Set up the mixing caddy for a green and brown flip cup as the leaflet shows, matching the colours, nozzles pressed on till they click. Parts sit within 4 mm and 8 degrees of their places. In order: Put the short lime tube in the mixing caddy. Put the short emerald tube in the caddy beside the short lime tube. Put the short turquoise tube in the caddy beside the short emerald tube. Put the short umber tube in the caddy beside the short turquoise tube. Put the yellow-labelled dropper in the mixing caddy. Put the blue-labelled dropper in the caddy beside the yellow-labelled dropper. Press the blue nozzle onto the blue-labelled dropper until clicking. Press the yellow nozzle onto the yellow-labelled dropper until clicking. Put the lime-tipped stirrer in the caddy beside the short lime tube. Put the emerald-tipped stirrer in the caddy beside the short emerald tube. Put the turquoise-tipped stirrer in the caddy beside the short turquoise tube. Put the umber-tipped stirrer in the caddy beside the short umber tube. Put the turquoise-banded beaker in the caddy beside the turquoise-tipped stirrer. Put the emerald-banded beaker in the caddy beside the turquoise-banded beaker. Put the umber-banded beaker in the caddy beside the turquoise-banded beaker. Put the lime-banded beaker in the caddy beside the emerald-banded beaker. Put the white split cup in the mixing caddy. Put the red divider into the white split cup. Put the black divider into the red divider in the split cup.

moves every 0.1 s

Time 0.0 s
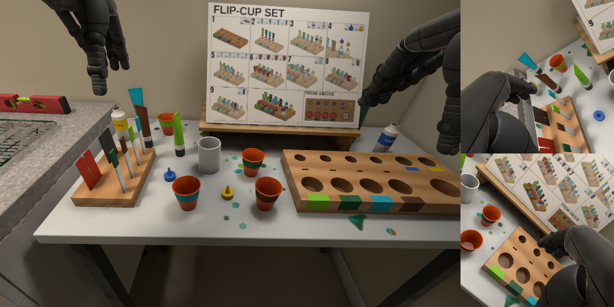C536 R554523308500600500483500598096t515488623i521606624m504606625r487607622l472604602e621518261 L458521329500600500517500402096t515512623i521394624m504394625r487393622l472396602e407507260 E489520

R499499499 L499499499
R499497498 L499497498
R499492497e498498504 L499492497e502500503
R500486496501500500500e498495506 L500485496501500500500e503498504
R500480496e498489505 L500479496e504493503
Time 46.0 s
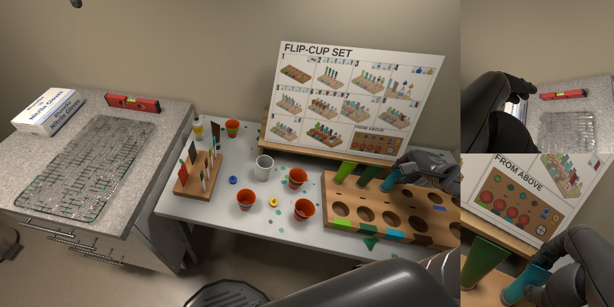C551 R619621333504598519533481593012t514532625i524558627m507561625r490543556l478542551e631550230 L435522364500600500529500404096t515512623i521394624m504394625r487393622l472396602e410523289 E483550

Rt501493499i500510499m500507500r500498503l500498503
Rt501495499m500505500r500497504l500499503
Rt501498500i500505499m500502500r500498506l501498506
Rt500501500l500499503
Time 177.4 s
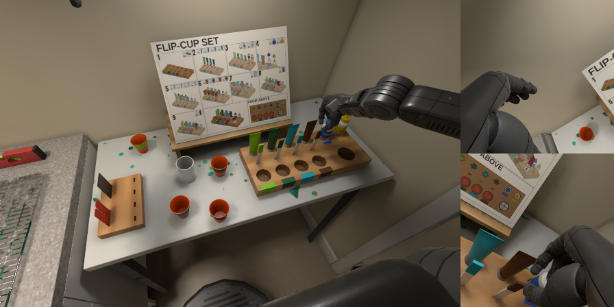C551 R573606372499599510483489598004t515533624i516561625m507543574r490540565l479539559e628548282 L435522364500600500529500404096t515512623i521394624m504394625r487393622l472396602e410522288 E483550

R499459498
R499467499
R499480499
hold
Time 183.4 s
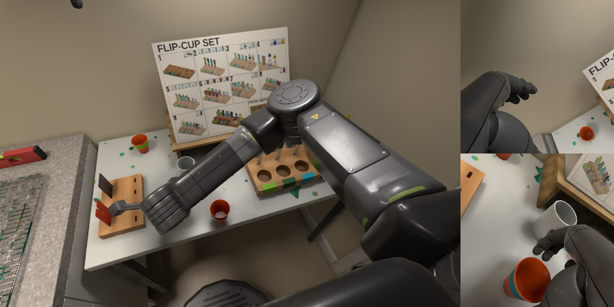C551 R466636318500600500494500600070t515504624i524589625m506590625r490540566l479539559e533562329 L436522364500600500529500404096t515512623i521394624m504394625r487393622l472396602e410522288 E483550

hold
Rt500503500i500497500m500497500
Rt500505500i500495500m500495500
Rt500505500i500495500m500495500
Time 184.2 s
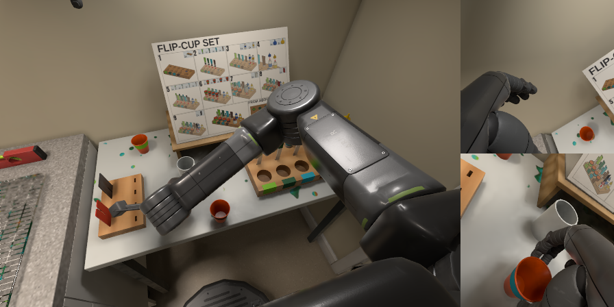C551 R466636318500600500494500600053t515512624i523580625m506580625r490540566l479539559e533562329 L436522364500600500529500404096t515512623i521394624m504394625r487393622l472396602e410522288 E483550

Rt500504500i500495500m500495500
Rt500504500i500495500m500495500
Rt500499500i501500500m500495500
Rt500502500i500499500m501500500
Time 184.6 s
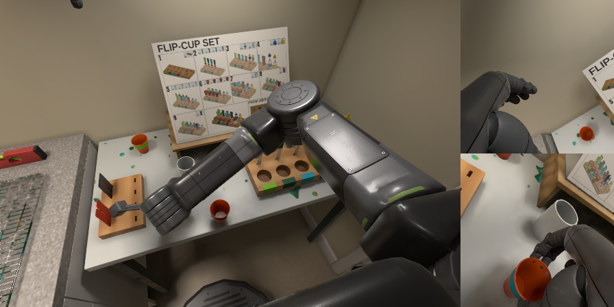C551 R466636318500600500494500600048t515513624i524577626m506575625r490540566l479539559e533562329 L436522364500600500529500404096t515512623i521394624m504394625r487393622l472396602e410522288 E483550

Rt501508499i500497499m500499499r500500499l500500499
Rt501513499i499495499m500497499r500500497l501500497
Ri499494499m500495499
Rt501512499i499493499m500494499r500500497l501501497
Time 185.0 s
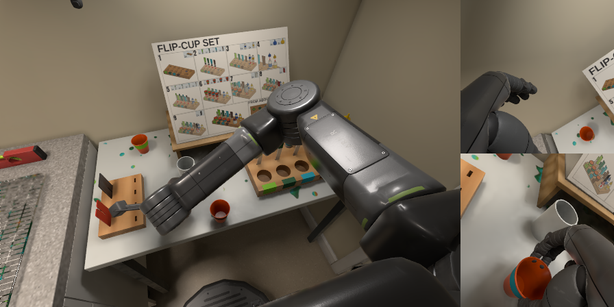C551 R466636318500600500494500600045t515516624i524576625m506576625r490540564l479539557e533562329 L436522364500600500529500404096t515512623i521394624m504394625r487393622l472396602e410522288 E483550

Rr500500497
R501497499r500500497l500500498
R501489499500502500500r500500497l500500498e499493501
R501479500500503500500e499487502
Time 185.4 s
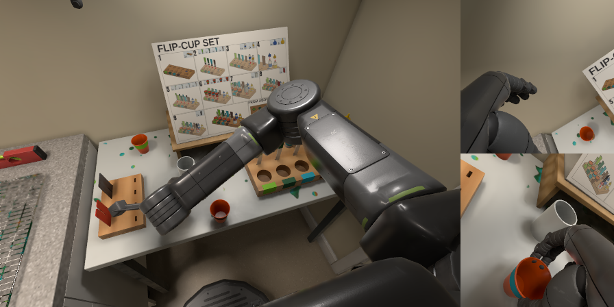C551 R466635318500600500494500600044t515516624i524576625m506575625r490540560l479539554e533561329 L436522364500600500529500404096t515512623i521394624m504394625r487393622l472396602e410522288 E483550

R502465500500506500500r500501497l500501498e500480503
R507456502500508500500
R523460508500510500500
R539474515500511500500t500511499r500501498l500501499
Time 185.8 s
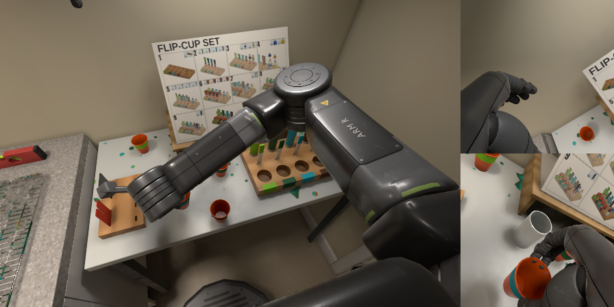C551 R469620319500600500504500600044t515516624i524576625m506575625r490541558l478540552e536554331 L436522364500600500529500404096t515512623i521394624m504394625r487393622l472396602e411522288 E483550

R551488519500511500500e546491507
R555496520500511500500e549493504
R556499520500511500500t500512498r499502499l500501499e552495501
R555499520500511500500e555496498
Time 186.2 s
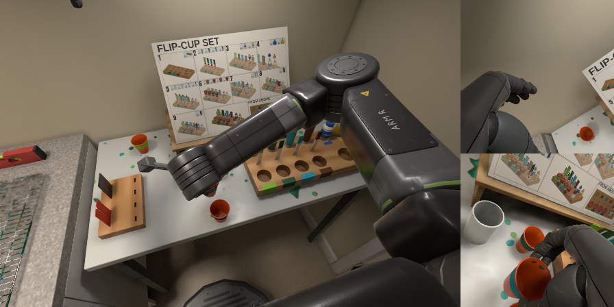C551 R489617327499600500519500598044t515516625i524576625m506575625r490542556l478542551e555551332 L436522364500600500529500404096t515512623i521394624m504394625r487393622l472396602e410522287 E483550

R555499521500511499500e554496494
R554499520500511499500e554495491
R554499520500511500500e554494487
R554500520500511500500e553497483
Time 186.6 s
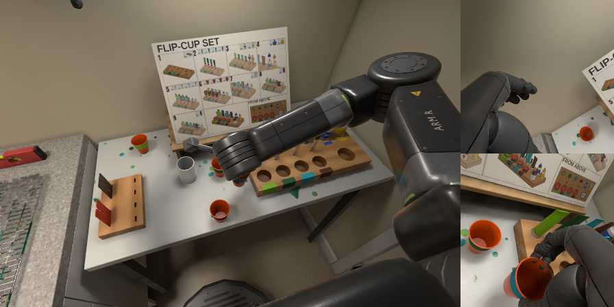C551 R511617335499600500533500594044t514516624i524576625m506575625r490543555l478542551e576549329 L435522364500600500529500404096t515512623i521394624m504394625r487393622l472396602e410522288 E483550

R554499520500511499500e552497480
R554499520500512499500e550497477
R553499520500511500500e547496474
R553499520500511500500e544497472
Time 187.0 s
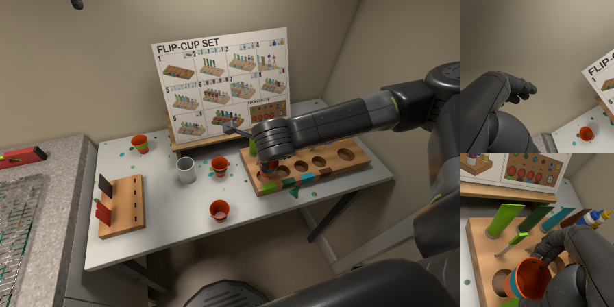C551 R532618344499600500547501588044t514516624i524576625m506575625r490543555l478542551e596548320 L435523364500600500529500404096t515512623i521394624m504394625r487393622l472396602e410523288 E483550

R554499521501511499500e539497472
R554499520501511499500
R551500519501511500500
R545503516500510500500
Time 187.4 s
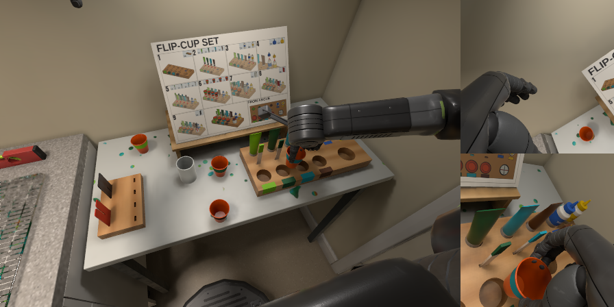C551 R553618352499600500560500580044t514516624i524576625m506575625r490543555l478542551e610547309 L435522364500600500529500404096t515512623i521394624m504394625r487393622l472396602e410522288 E483550

R531510511500508499500
R515514505500505499500
R504511501t502511499
R500503500501501500500
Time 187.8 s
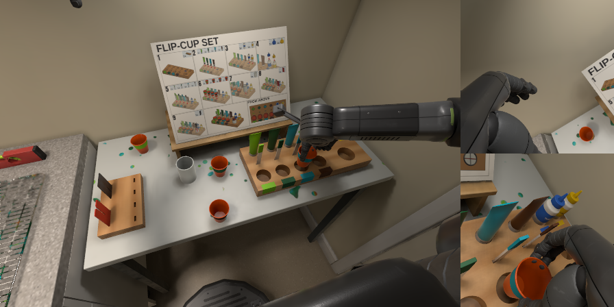C551 R561622355500600500566500575044t514516624i524576625m506575625r490543555l478542551e613549306 L435522364500600500529500404096t515512623i521394624m504394625r487393622l472396602e410522288 E483550

hold
hold
hold
hold
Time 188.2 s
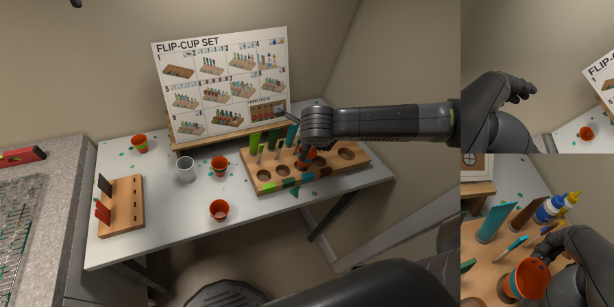C551 R561622355500600501566500575044t515516624i524576625m506575625r490543555l478542551e613549305 L435522364500600500529500404096t515512623i521394624m504394625r487393622l472396602e410522288 E483550

R499499499
R498499499
R498499498
hold
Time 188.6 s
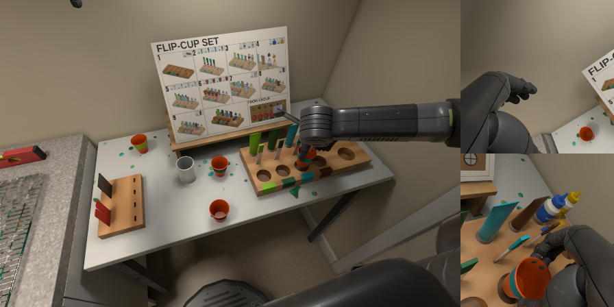C551 R561622355500600501566500575044t515516624i524576625m506575625r490543555l478542551e613549306 L435522364500600500529500404096t515512623i521394624m504394625r487393622l472396602e410522288 E483550

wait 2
R499501499499500500500
R500504499498500499500
R500505499498500499500t500511499i500494500
R500505499
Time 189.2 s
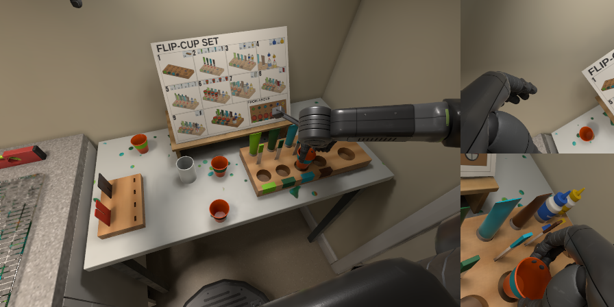C551 R561624355501600498566501575044t515516624i524576625m506575625r490543555l478542551e612549306 L435522364500600500529500404096t515512623i521394624m504394625r487393622l472396602e410522288 E483550

R499505499
R499506499e497500503
R499508498e497500503
R499510499
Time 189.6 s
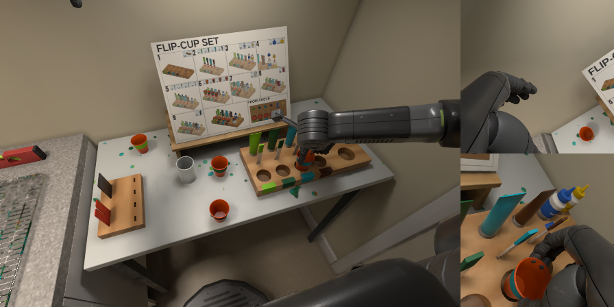C551 R561627355501600498566501575044t515516625i524576626m506575625r490543555l478542551e611550307 L435522364500600500529500404096t515512623i521394624m504394625r487393622l472396602e410522288 E483550

R499512499
R500512499
R500509499
R500507498
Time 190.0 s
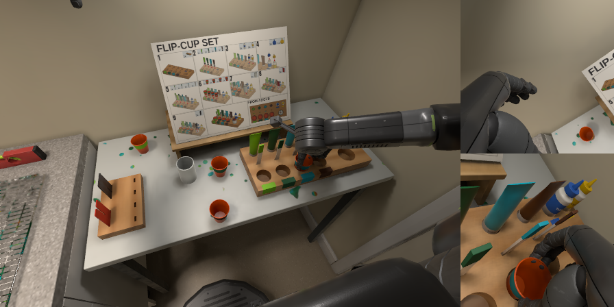C551 R561632355501600498566501575044t515516625i524576626m506575625r490543555l478542551e610551308 L435522364500600500529500404096t515512623i521394624m504394625r487393622l472396602e410522288 E483550

hold
hold
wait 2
Rt501506499i500497499m500497499
Rt501500500i500500501m500499500
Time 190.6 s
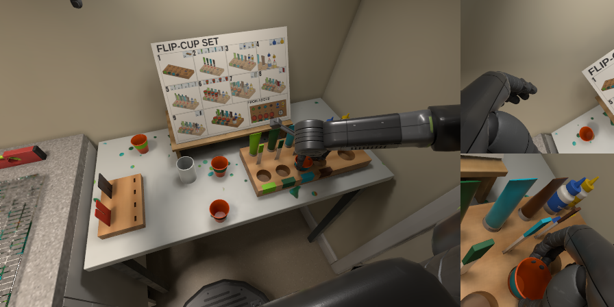C551 R561633355501600498566501575045t514515625i524575626m506575625r490543555l478542551e610552308 L435522364500600500529500404096t515512623i521394624m504394625r487393622l472396602e410522288 E483550

Rt500499500i500501500m500501500
Rt500499500i500502500m500502500
Rt500498500i500502500m500503500
Rt500498500i500503500m500503500
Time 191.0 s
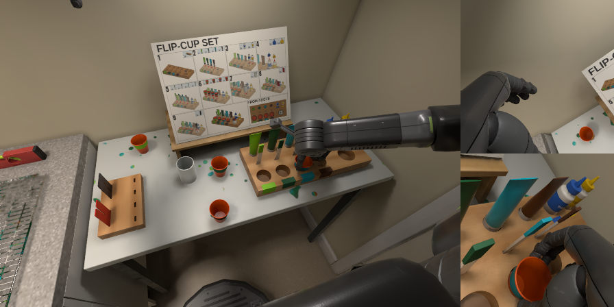C551 R561633355501600498566501575050t515513625i524578626m506578625r490543555l478542551e610552308 L435522364500600500529500404096t515512623i521394624m504394625r487393622l472396602e410522288 E483550

Rt500493500i500509500m500508500r500498504l501498503
Rt500495500m500508500r500499504l500499503
Ri499505499r500498507l501498506
Rr500500504l500499504
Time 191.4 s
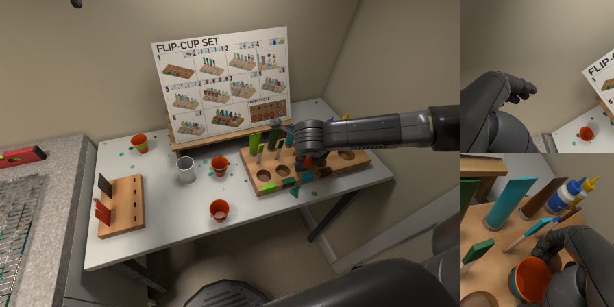C551 R561633355501600498566501575063t515508625i524586625m506586625r490541562l478540556e610552308 L435522364500600500529500404096t515512623i521394624m504394625r487393622l472396602e410522288 E483550

R499493499r500500503
R499484499r500500502l500500502
R498471499500499500500t500497500i500503500m500503500r500500502
R495459497500498500500
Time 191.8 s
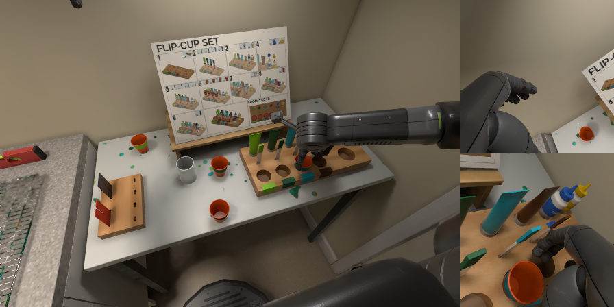C551 R561626355501600498565501576067t515506625i523588625m506588625r490541564l478540558e611550307 L435522364500600500529500404096t515512623i521394624m504394625r487393622l472396602e410522288 E483550

R483460491500496500500r500499501l501500501e501487500
R466473482500496500500e487489514
R452488475500495500500r500499501e473495526
R445496472500495500500e463500532
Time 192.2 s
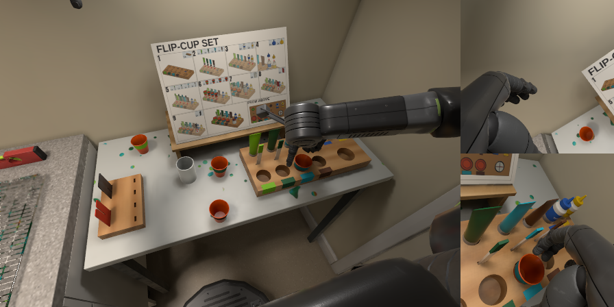C551 R547617348500600499561501579069t515505625i524589625m506589625r490540565l479540559e607547311 L435522364500600500529500404096t515512623i521394624m504394625r487393622l472396602e410522288 E483550

R445499472500495500500e456502533
R445499471500495500500
R445499474500495500500
R444499478500495500500
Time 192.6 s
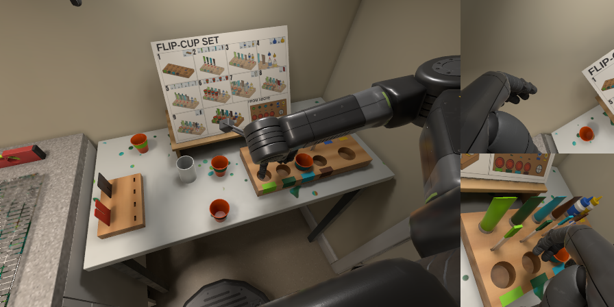C551 R526616338501600499556500583069t515504625i524589625m506589625r490540566l479540559e590547324 L436522364500600500529500404096t515512623i521394624m504394625r487393622l472396602e410522288 E483550

R443499490500496501500e443504522
R443499505500496501500e446500517
R446499521500495501500
R452500533500495500500
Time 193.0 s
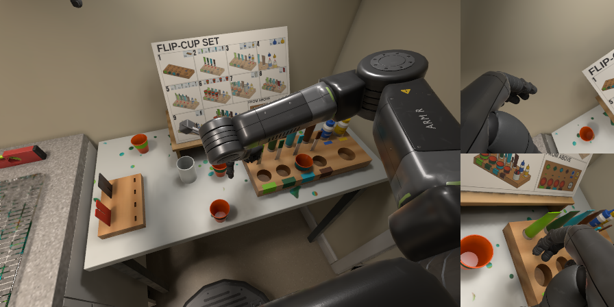C551 R505617342500600499550501586069t515504625i524589625m506589625r490540566l479540559e569549331 L436522364500600500529500404096t515512623i521394624m504394625r487393622l472396602e410522288 E483550

R461505538501495500500
R468515536501495501500
R478524526501496501500e480511501
R489525514501497501500
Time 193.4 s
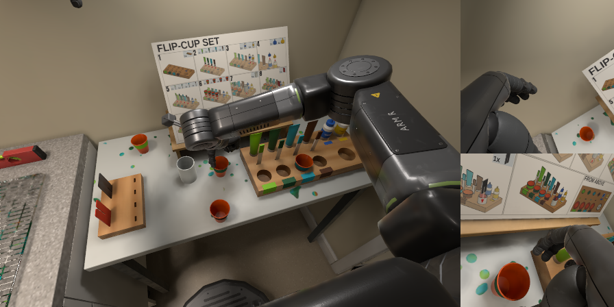C551 R493624354500600499546501589069t515504625i524589625m506589625r490540566l479540559e558552332 L436522364500600500529500404096t515512623i521394624m504394625r487393622l472396602e410522287 E483550

R497518505
hold
R501502500
hold
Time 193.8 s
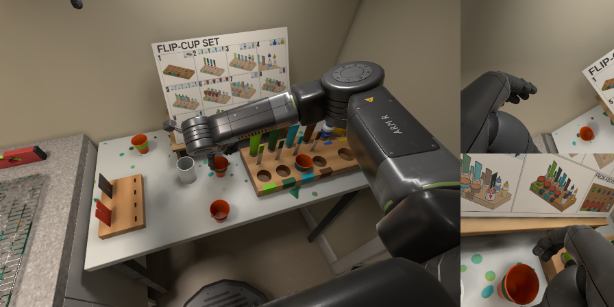C551 R492627355500600500545500590069t515504625i524589625m506589625r490540566l479540559e556555332 L436523364500600500529500404096t515512623i521394624m504394625r487393622l472396602e410522288 E483550

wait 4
R501499499
hold
R501499499
hold
hold
R500507498
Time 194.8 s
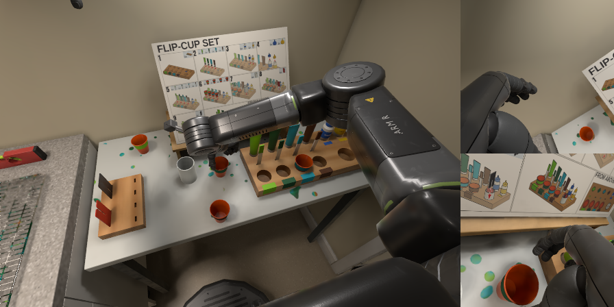C551 R493628355500600500545500590069t515504625i524589625m506589625r490540566l479540559e557555332 L436523364500600500529500404096t515512623i521394624m504394625r487393622l472396602e410522287 E483550

R500515498500499499500
R500521498
R501519500
R501512499
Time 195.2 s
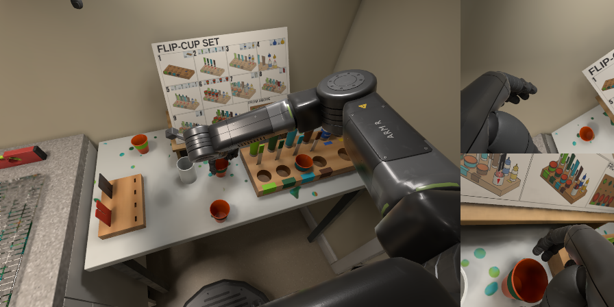C551 R493635355501600500544500590069t515504625i524589625m506589625r490540566l479540559e556559332 L436523364500600500529500404096t515512623i521394624m504394625r487393622l472396602e410522287 E483550

hold
hold
Rt500502500i500496500m500497500
Rt500504500i500494500m500495500
Rt500504500i500494500m500495500
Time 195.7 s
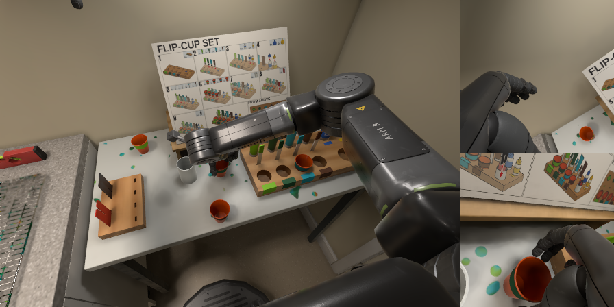C551 R493636355500600500544500590064t515506625i523586625m506586625r490540566l479540559e556560332 L436523364500600500529500404096t515512623i521394624m504394625r487393622l472396602e410522288 E483550

Rt500504500i500494500m500495500
Rt500504500i500495500m500495500
Rt500504500i500495500m500495500
Rt500504500i500495500m500495500
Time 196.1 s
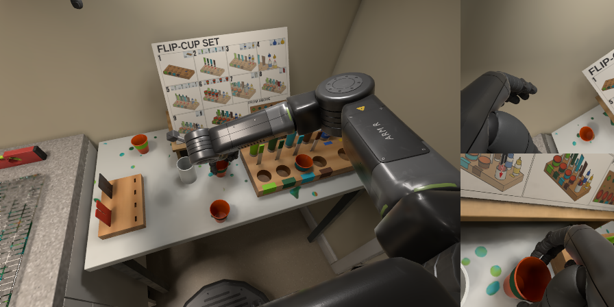C551 R493636355500600500544500590053t515511625i523579625m506580625r490540566l479540559e556560332 L436523364500600500529500404096t515512623i521394624m504394625r487393622l472396602e410522287 E483550

Rt500504500i500495500m500495500
Rt500504500i500496500m500495500
Rt500499500i500501500m500495500
Rt501503500i500499500m500499500
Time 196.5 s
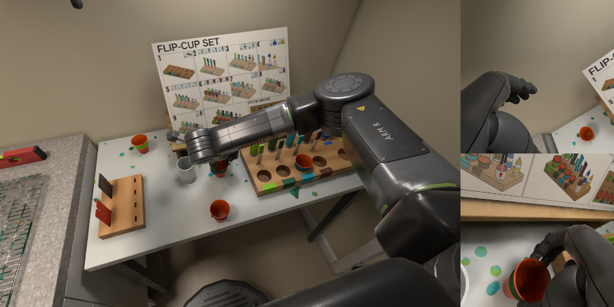C551 R493636355500600500544500590048t515512625i524576625m506575625r490540566l479540559e556560332 L436523364500600500529500404096t515512623i521394624m504394625r487393622l472396602e410522287 E483550

Rt501508499i500497500m500499499r500500499l500500499
Rt501513499i500495500m500497499r500500497l500500497
Ri499494499m500495498
Rt500512499i499492499m500493499r500500497l501501498
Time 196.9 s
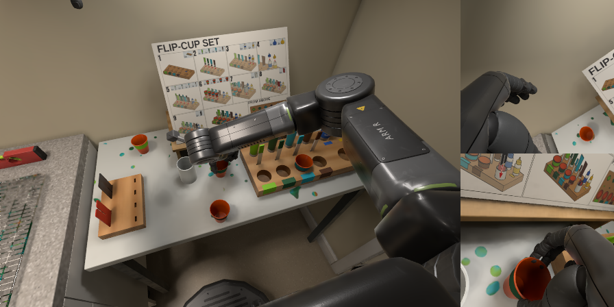C551 R493636355500600500544500590046t515514624i524576626m506575625r490540563l478540557e556560332 L436523364500600500529500404096t515512623i521394624m504394625r487393622l472396602e410522288 E483550

Rr500500497l501501498
R500498499l501501498
R500490499t500512499r500500497l500500498
R500479499e502486502
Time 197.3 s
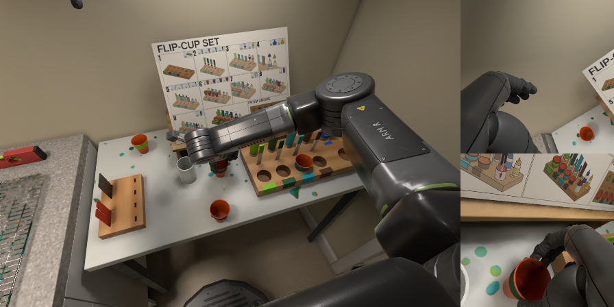C551 R493635355500600500544500590045t515514625i524574625m506574625r490540560l479541554e556559332 L436523364500600500529500404096t515512623i521394624m504394625r487393622l472396602e410522287 E483550

R500465499t500513498r500501497l500500498e504480502
R502456498e507475502
R510451495e515474500
R520455489r500501499l500501499e523476498
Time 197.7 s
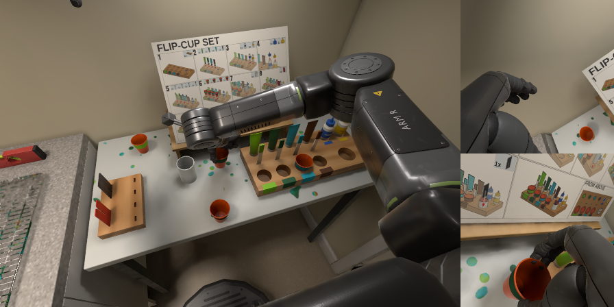C551 R494619354500600500544500590045t515514624i524574626m506574625r490541557l478541552e559550332 L436522364500600500529500404096t515512623i521394624m504394625r487393622l472396602e410522287 E483550

R534468483e535482495
R545484478e542491492
R552495477m500494498r500501499e549497488
R552498479e550497485 Le503502502
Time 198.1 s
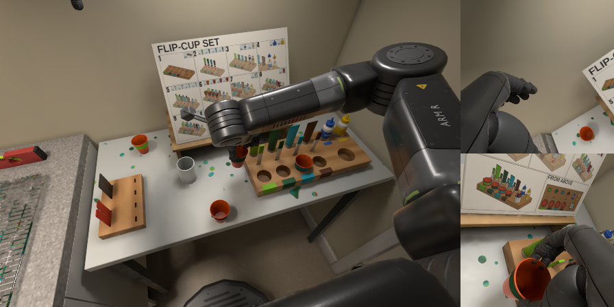C551 R509612347500600500544500590045t515514624i524574626m506574625r490542556l478542551e575546329 L436523364500600500529500404096t515512623i521394624m504394625r487393622l472396602e410523288 E483550

R554499486e554497480
R555501494e554499475
R554499506
R551503513
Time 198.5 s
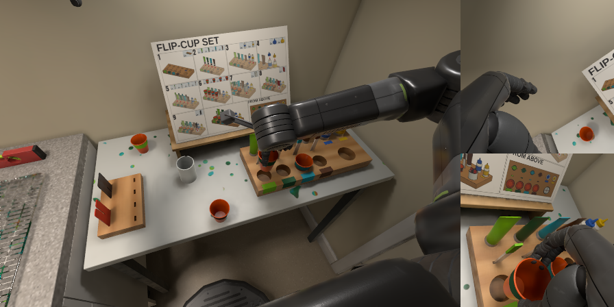C551 R531611344500600500544500590045t515514624i524574626m506574625r490542556l478542551e596544320 L436522364500600500529500404096t515512623i521394624m504394625r487393622l472396602e410522288 E483550

R543514516
R533524513
R519527507
R508521503
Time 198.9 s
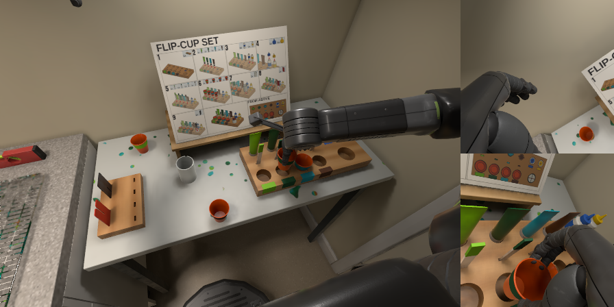C551 R544619350500600500544500590045t515514624i524574626m506574625r490542556l478542551e607548311 L435522364500600500529500404096t515512623i521394624m504394625r487393622l472396602e410523288 E483550

R501512499e499502501
hold
hold
hold
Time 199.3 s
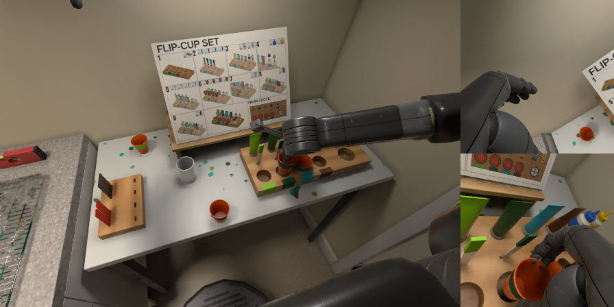C551 R545622350500600500544500590045t515514624i524574626m506574625r490542556l478542551e607549312 L435523364500600500529500404096t515512623i521394624m504394625r487393622l472396602e410523288 E483550

hold
hold
hold
R498498499
hold
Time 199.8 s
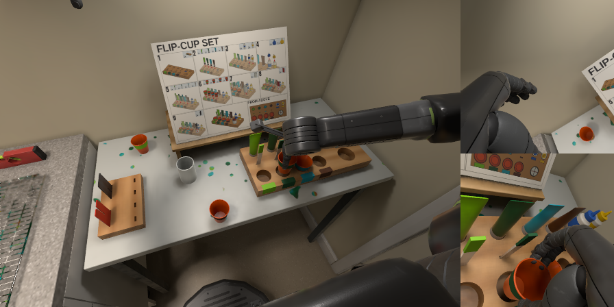C551 R545622350500600500544500590045t515514624i524574626m506574625r490542556l478542551e607549312 L435522364500600500529500404096t515512623i521394624m504394625r487393622l472396602e410523288 E483550

hold
hold
R500502500501500501500
R501504500502500502500
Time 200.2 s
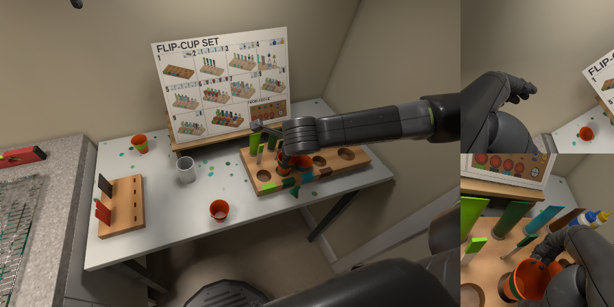C551 R545623350500600501544500590045t515514624i524574626m506574625r490542556l478542551e607549312 L435522364500600500529500404096t515512623i521394624m504394625r487393622l472396602e410523288 E483550

R501505500
R501503499
R500502499
R499502499
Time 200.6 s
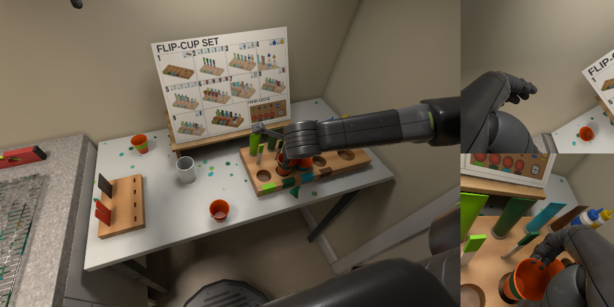C551 R545625350499600502544499590045t515514624i524574626m506574625r490542556l478542551e607550311 L435522364500600500529500404096t515512623i521394624m504394625r487393622l472396602e410523288 E483550

R499503499
R499506499t502512499
R499509498
R499511498
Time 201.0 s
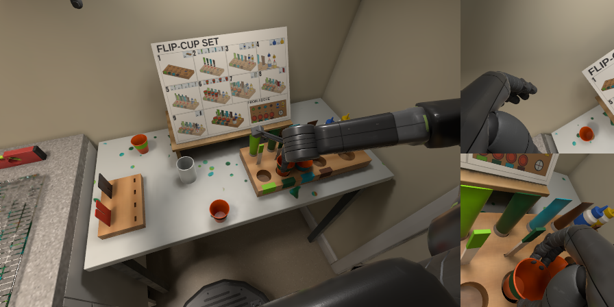C551 R545628350499600501544499590045t516514624i524574626m506574625r490542556l478542551e607551312 L435522364500600500529500404096t515512623i521394624m504394625r487393622l472396602e410523288 E483550

R500511499
R500511499
R499509499
R499507499t499513499
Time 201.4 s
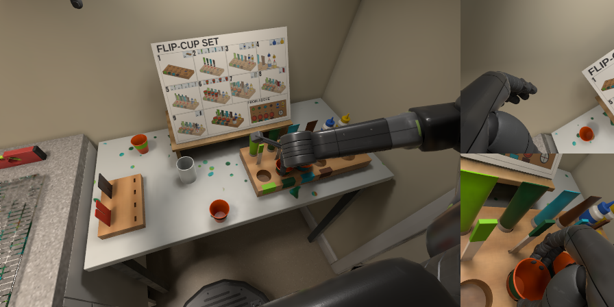C551 R545632350499600501544499590045t516514624i524574626m506574625r490542556l478542551e606553312 L435522364500600500529500404096t515512623i521394624m504394625r487393622l472396602e410523288 E483550

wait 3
Rt500506499i500497499m500497499
Rt501500500i500499500m500499500
Rt500499500i500501500m500501500
Rt500499500i500502500m500502500
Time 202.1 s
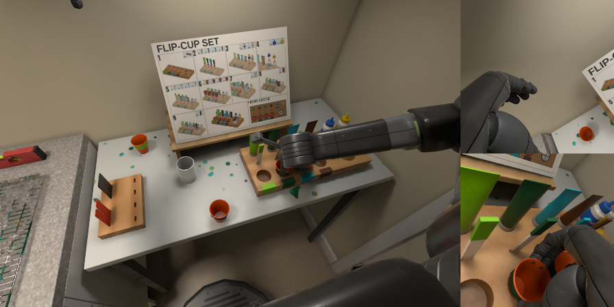C551 R545633350499600501544499590047t515512625i524575625m506574625r490542556l478542551e606553312 L435522364500600500529500404096t515512623i521394624m504394625r487393622l472396602e410523288 E483550

Rt500499500i500503500m500503500
Rt500498500i500503500m500503500
Rt500493500i500509500m500509500r500500503l500499501
Rt500495500i500509500m500509500r500499504l501497503
